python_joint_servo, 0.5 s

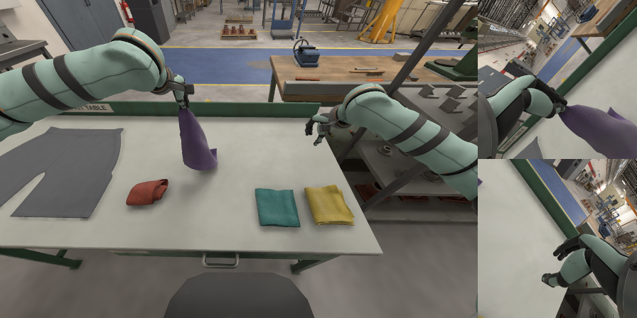R joints 58 66 -37 106 86 -88 64, 557 -253 385, 0 0 -100, 98 17 0, 40, tips 13 13 104, 18 65 105, 4 66 105. L joints 90 64 -60 110 86 -96 97, 568 160 502, 19 0 -98, -98 0 -19, 0, tips 11 -36 104, 19 -42 106, 4 -35 103. Torso joints 246. Base. Head 0 42. Camera 141 0 752, 65 0 -76, 0 -100 0
right.servo_j([1.006, 1.146, -0.653, 1.857, 1.495, -1.534, 1.120])
right.gripper.move(0.040)
right.move_thumb(0.013, 0.013, 0.104)
right.move_index(0.018, 0.065, 0.105)
right.move_middle(0.004, 0.066, 0.105)
left.servo_j([1.576, 1.112, -1.054, 1.922, 1.503, -1.675, 1.692])
left.gripper.move(0.000)
left.move_thumb(0.011, -0.036, 0.104)
left.move_index(0.019, -0.042, 0.106)
left.move_middle(0.004, -0.035, 0.103)
torso.move(0.246)
base.move(0.000, 0.000, 0.000)
head.move(0.001, 0.731)

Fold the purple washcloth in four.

right.move_thumb(0.013, 0.014, 0.104)
right.move_index(0.017, 0.065, 0.105)
right.move_middle(0.004, 0.065, 0.105)
left.servo_j([1.683, 1.095, -1.027, 1.871, 1.564, -1.737, 1.686])
left.move_thumb(0.019, -0.071, 0.080)
left.move_index(0.013, -0.014, 0.087)
left.move_middle(0.005, -0.027, 0.097)
head.move(-0.002, 0.731)
